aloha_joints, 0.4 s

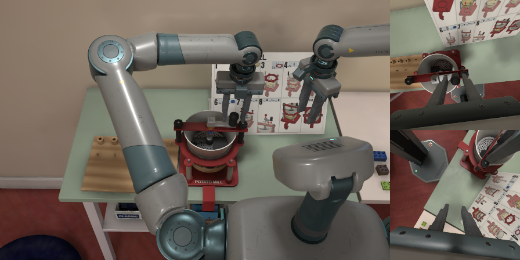R joints 140 22 -127 111 -50 66 129, 512 -102 269, 0 0 -100, 90 43 0, 40. L joints 118 30 -102 112 112 -86 81, 517 111 239, 0 4 -100, 4 -100 -3, 44. Torso joints 613. Base. Camera -299 214 1131, 65 1 -76, 3 -100 1
[2.054, 0.522, -1.772, 1.960, 1.963, -1.497, 1.416, 0.35, 2.436, 0.389, -2.214, 1.941, -0.865, 1.155, 2.257, 0.31, 0.613, 0.000, 0.000, 0.000]

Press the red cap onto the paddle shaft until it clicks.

[2.126, 0.609, -1.706, 2.005, 2.044, -1.588, 1.319, 0.35, 2.437, 0.388, -2.214, 1.941, -0.864, 1.155, 2.257, 0.31, 0.613, 0.000, 0.000, 0.000]
